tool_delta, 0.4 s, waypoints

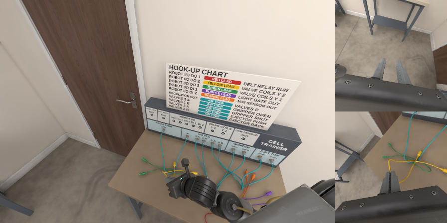R 7 626 267, -52 71 48, 81 22 54, 2. L -625 584 -255, -63 73 25, 37 0 93, 30. Base. Head -21 40. Camera 1627, 0 64 77, 100 0 0

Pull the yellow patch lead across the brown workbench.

R417531473489491509498 L500500500 B500500500
